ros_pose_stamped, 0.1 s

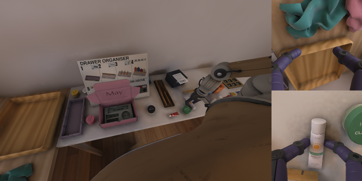R 177 -553 15, 6 -10 -99, 33 94 -8, 22, tips 0 -19 145, 0 20 145. L 327 441 161, 36 19 -91, 31 90 31, 59, tips 0 38 146, 0 -37 147. Base. Head -32 52. Camera 80 -39 611, 52 -33 -79, -53 -85 0
right_pose: {position: {x: 0.1772, y: -0.5535, z: 0.0153}, orientation: {x: 0.168, y: 0.984, z: -0.047, w: 0.036}}
right_gripper: {position: 0.0222}
right_thumb: {thumb_x: 0.0000, thumb_y: -0.0193, thumb_z: 0.1448}
right_index: {index_x: 0.0000, index_y: 0.0195, index_z: 0.1446}
left_pose: {position: {x: 0.3265, y: 0.4411, z: 0.1612}, orientation: {x: 0.185, y: 0.961, z: 0.130, w: 0.162}}
left_gripper: {position: 0.0591}
left_thumb: {thumb_x: 0.0000, thumb_y: 0.0383, thumb_z: 0.1461}
left_index: {index_x: 0.0000, index_y: -0.0373, index_z: 0.1467}
base: {forward: 0.0000, left: 0.0000, turn_left: 0.000}
head: {pan: -0.557, tilt: 0.906}

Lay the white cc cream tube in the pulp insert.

right_pose: {position: {x: 0.1763, y: -0.5547, z: 0.0142}, orientation: {x: 0.168, y: 0.984, z: -0.050, w: 0.036}}
right_gripper: {position: 0.0061}
right_thumb: {thumb_x: 0.0000, thumb_y: -0.0086, thumb_z: 0.1408}
right_index: {index_x: 0.0000, index_y: 0.0033, index_z: 0.1394}
left_pose: {position: {x: 0.3266, y: 0.4407, z: 0.1616}, orientation: {x: 0.185, y: 0.960, z: 0.130, w: 0.163}}
left_gripper: {position: 0.0593}
left_thumb: {thumb_x: 0.0000, thumb_y: 0.0388, thumb_z: 0.1467}
left_index: {index_x: 0.0000, index_y: -0.0376, index_z: 0.1468}
base: {forward: 0.0002, left: 0.0002, turn_left: 0.000}
